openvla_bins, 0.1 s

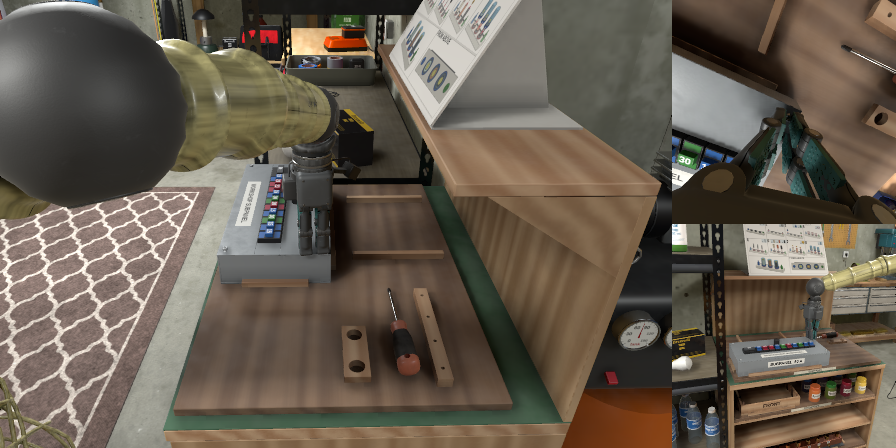R -39 33 860, -1 87 50, 16 49 -85, 8. Camera 558, 1 -86 -50

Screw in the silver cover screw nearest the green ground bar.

128 128 128 128 130 129 0
